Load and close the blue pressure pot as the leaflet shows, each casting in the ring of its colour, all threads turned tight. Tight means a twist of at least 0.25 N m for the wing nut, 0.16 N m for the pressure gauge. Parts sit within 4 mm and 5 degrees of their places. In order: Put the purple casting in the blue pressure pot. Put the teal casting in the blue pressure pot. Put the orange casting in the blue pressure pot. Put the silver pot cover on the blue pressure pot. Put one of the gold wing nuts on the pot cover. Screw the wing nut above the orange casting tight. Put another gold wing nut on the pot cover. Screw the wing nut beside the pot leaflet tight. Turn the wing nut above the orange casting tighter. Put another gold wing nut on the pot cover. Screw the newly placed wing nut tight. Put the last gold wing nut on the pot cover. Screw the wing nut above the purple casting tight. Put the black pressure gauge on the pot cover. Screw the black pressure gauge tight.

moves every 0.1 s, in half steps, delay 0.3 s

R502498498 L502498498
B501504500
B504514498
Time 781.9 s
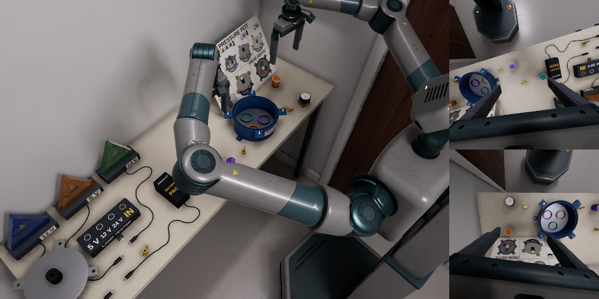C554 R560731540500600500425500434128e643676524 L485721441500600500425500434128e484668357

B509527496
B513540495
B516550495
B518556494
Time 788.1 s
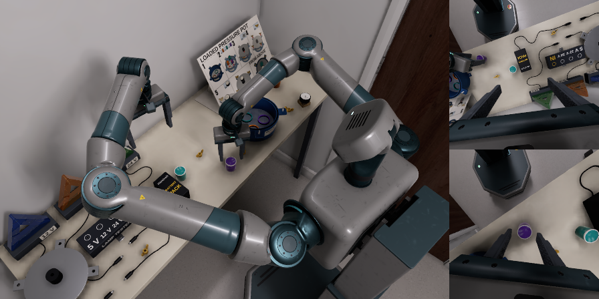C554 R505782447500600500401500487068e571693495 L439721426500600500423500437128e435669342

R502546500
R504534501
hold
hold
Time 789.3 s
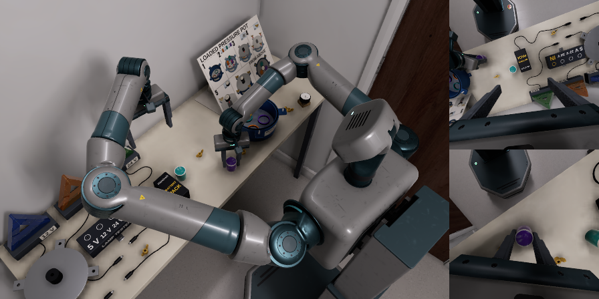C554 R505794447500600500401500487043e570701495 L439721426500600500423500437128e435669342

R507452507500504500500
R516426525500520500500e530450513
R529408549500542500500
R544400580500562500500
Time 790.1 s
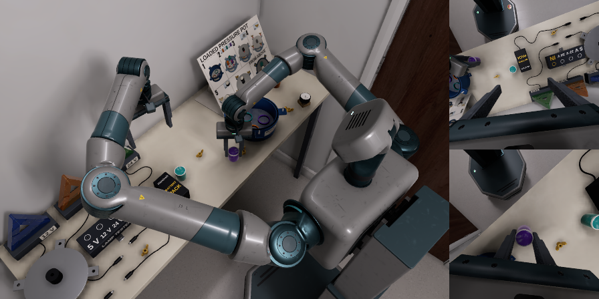C554 R509779455500600500400500509043e581689500 L439721426500600500423500437128e435668342

R585442634500586500500e627470528
R587452635500584500500e622482523
R589462631500582500500e615490518
R586474624500576498500e601494511
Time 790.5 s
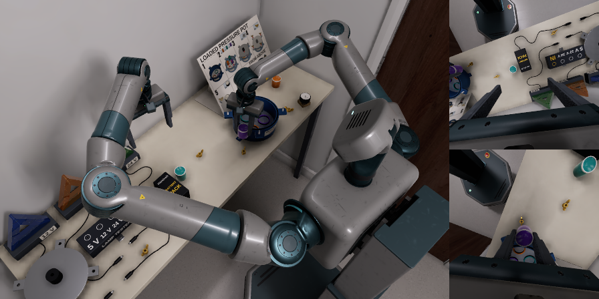C554 R520766475499600500415500552043e601682505 L439721426500600500423500437128e435668342

R580486611500568498500e590498508
R569504593500556498500
R557518578502542500500
R540534553502526500500
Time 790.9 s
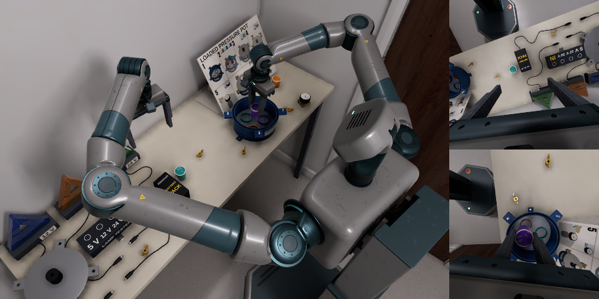C554 R533761496500600500445500584043e619681508 L439721426500600500423500437128e435669342

R525542532
R512540516
R507534507
R504520501
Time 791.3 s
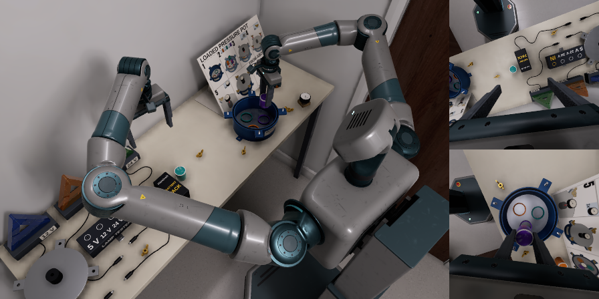C554 R542764507500600500466500594043e627684509 L439721426500600500423500437128e435668342

hold
hold
hold
hold
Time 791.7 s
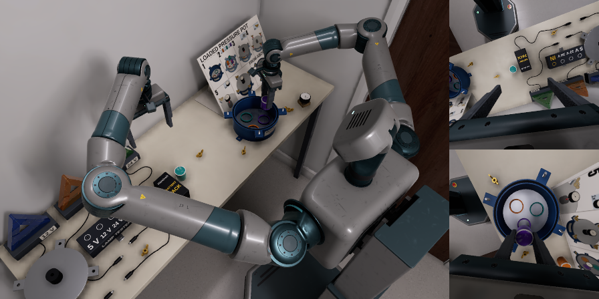C554 R543769509500600500467500594043e627686509 L439721426500600500423500437128e435668342

hold
R500498498
R499498496
hold
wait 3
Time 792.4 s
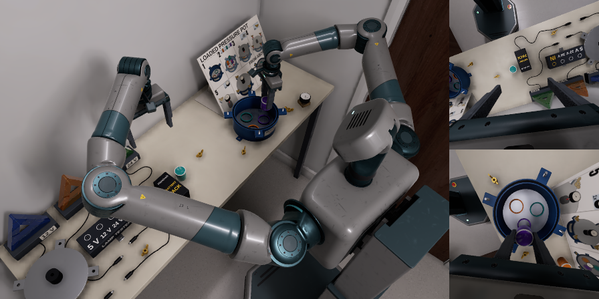C554 R543770509500600500467500594043e627686509 L439721426500600500423500437128e435668342

R500524500
R500550500
R500576500
R500586498e479544507
R500584498e483538505
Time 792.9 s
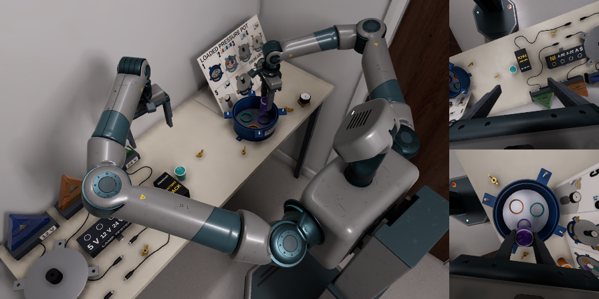C554 R542773509500600500467500594043e626688509 L439721426500600500423500437128e435668342

R502572498e485534504
R502554498
R502538498
hold
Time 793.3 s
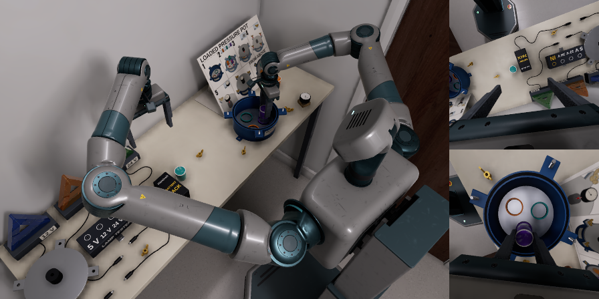C554 R542786509500600500467500594043e624694510 L439721426500600500423500437128e435669342

hold
R500502498
hold
hold
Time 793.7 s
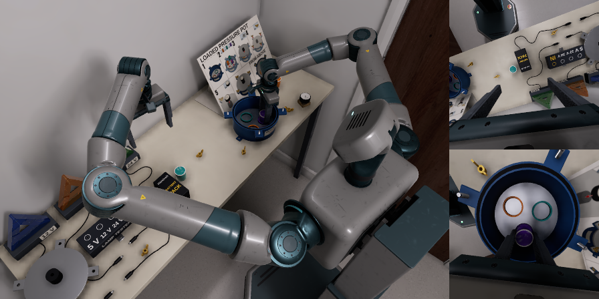C554 R542791509500600500467500594043e624696511 L439721426500600500423500437128e435669342

R500502498500500500525 L487506480500496500500
R500496498 L472512459500492500500
R500476498 L450522432500484500500
R501446496 L435528411500476500500e482528420
R501422496 L425532397500470500500e484532408
R501412496 L423534393500468500500e488532405
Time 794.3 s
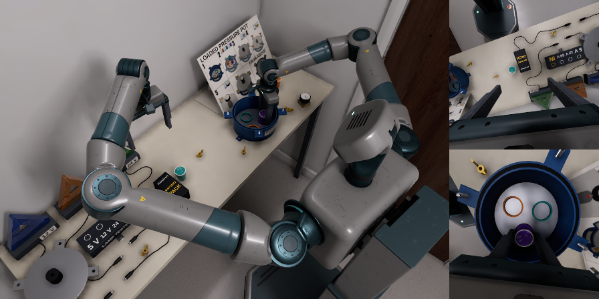C554 R542791509500600500466500594068e623696511 L437722423500600500424500435128e433671338

R493416491 L421536393500466500500
R481428479500498500500 L419538393500466500500
R456444457500494500500 L419538393500466502500
R431460435500490500500 L420538391500466502500
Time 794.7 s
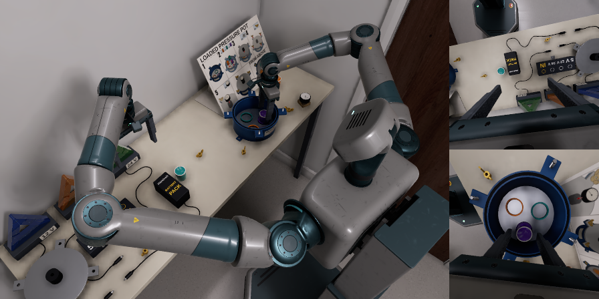C554 R542780508500600500467499594068e625690510 L425728408500600500435500424128e431676322

R409474417500486500500 L420536391500466502500
R399484408500486500500e383486482 L420536391500466500500e507534426
R395494403500486500500e376492477 L419536393498466500500
R394496401500486500500e373494470 L421536393498466500500
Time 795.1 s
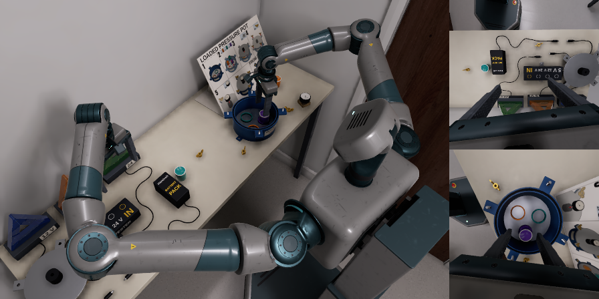C554 R535771502499600501463499593068e616686509 L412734391500600500450500413128e431683307

R394500401498486500500e372498464 L421536393498466502500
R393500403498486500500 L421536393500466502500
R393502403500486502500 L421536393500466502500
R391504404500486502500 L423536395500466502500
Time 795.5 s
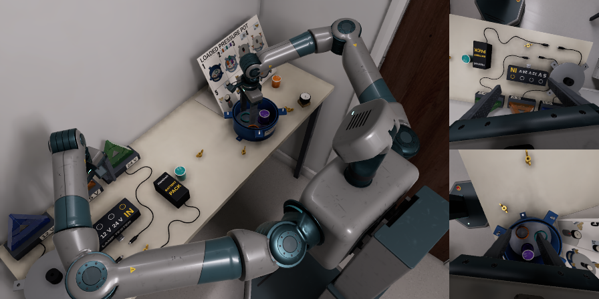C554 R518770487500600501456499590068e597684504 L399740374501600500467500405128e433688296

R391504404500486502500 L430532402500472502500
R391504406500486502500 L440526416500480502500
R391504406500484502500 L453520434500488502500
R391504406500484502500 L469512453
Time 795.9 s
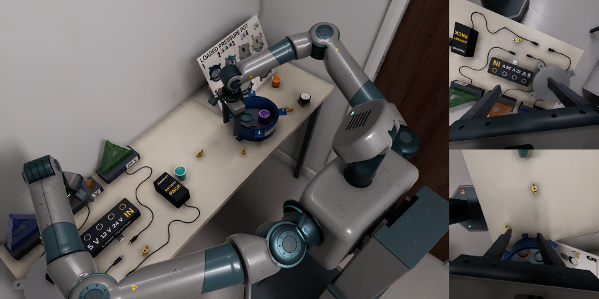C554 R500771472500600500450500586068e577685497 L386746358501600500485500401128e435694288

R389504406500484502500 L482506471
R389504408500486502500
R391504408500486502500e392522399
R394508411500486502500
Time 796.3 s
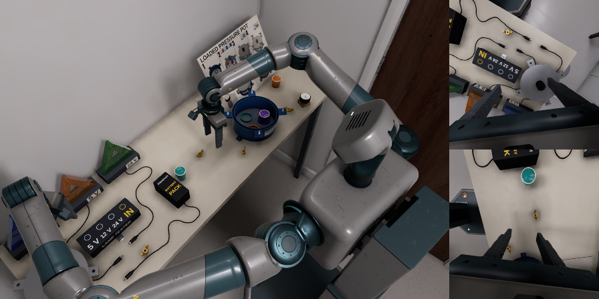C554 R483772457501600500443500582068e559688485 L378750347500600501492501400128e436696285

R405516421502488502500
R418526431502490502500
R439536450
R459544465
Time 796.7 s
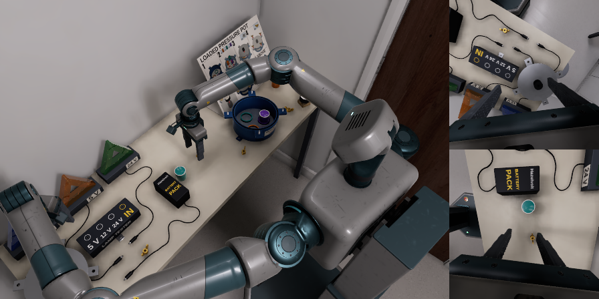C554 R465773443501600500436501577068e543692469 L377750346500600500492500400128e436696285

R478540483
R491534493
hold
R502510500
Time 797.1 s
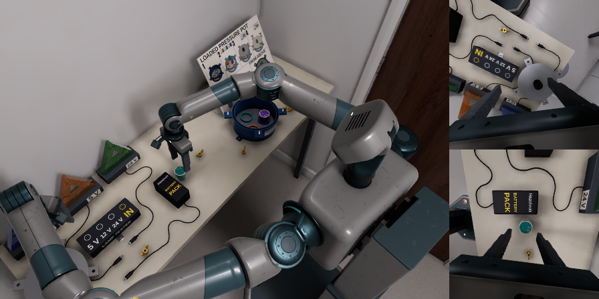C554 R455779435501600500434500575068e535698460 L377750346500600500492500400128e436696285

hold
hold
hold
hold
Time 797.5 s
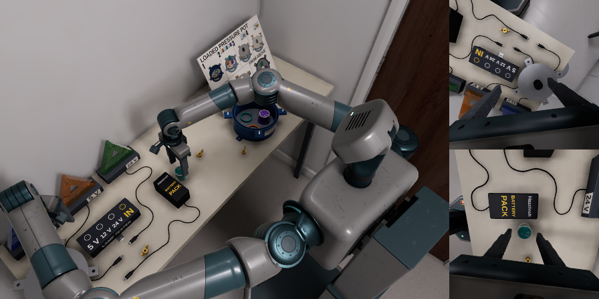C554 R454782435500600500434500575068e535699459 L377750346500600500492500400128e436696285

hold
hold
R506496501 L506494501
hold
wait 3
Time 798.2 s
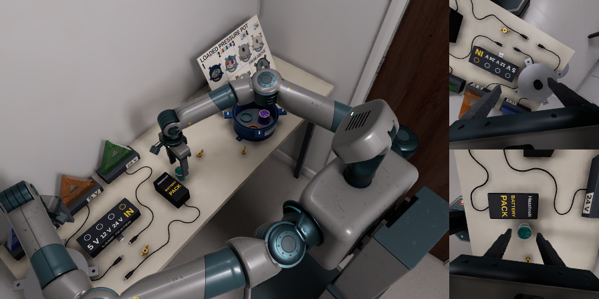C554 R454783435500600500434500575068e535699460 L378750346500600500492500400128e436696285

R506520503
R505540505
R505554505
R504554503
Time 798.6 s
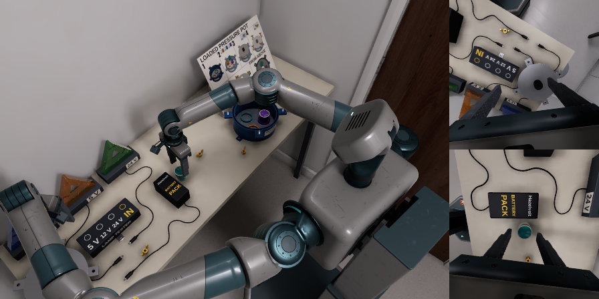C554 R454783435500600500434500575068e535700460 L378750346500600500492500400128e436696285

R504544501
R504534499
hold
hold
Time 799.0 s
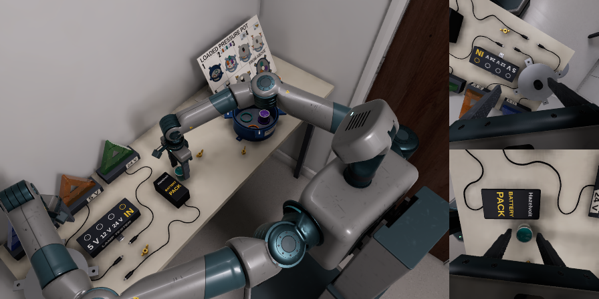C554 R455791436500600500434500575068e535705460 L378750347500600500492500400128e436696285

hold
hold
hold
R504498501500500500460
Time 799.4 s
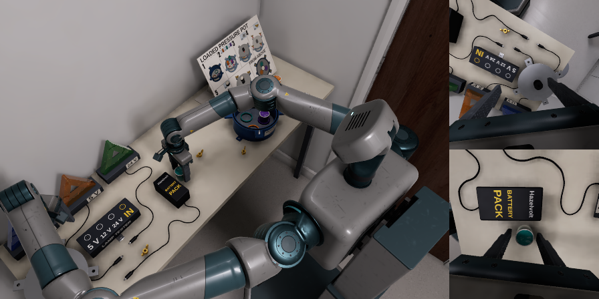C554 R455794435500600500434500575068e535706460 L378750346500600500492500400128e436696285

R504498501500500500460
R504498501500500500460
R504498501500500500490
R504486501500500500490
R504464501500500500490
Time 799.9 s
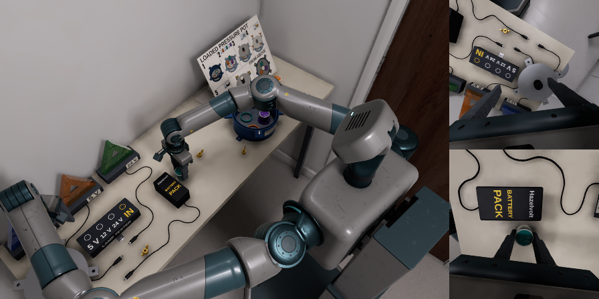C554 R455794436500600500434500575043e535706460 L378750346500600500492500400128e436696285

R514436512500508500500
R532416531500524500500
R556406555500540500500
R577406579498554500500
R594412597498560500500
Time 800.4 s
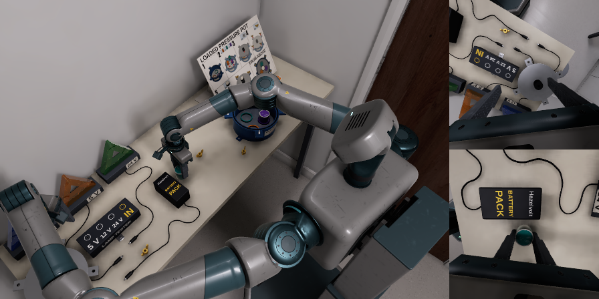C554 R455789437500600501435500576043e536701462 L378750346500600500492500400128e436696285

R605422607498564500500e601430594
R610432614500566500500
R613442619500568498500
R617452621500568498500
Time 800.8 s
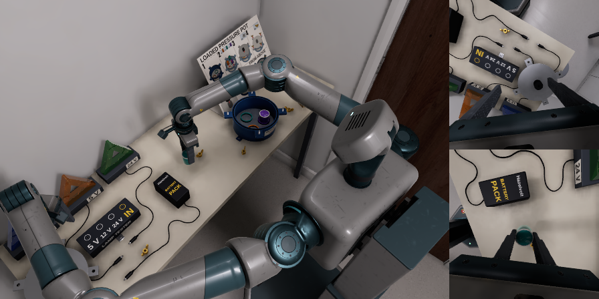C554 R467775449499600500459500591043e550690477 L378750347500600500492500400128e436696285

R619462623498568498500
R618470625498566498500
R618476627498566498500
R616478627500566500500e615480552
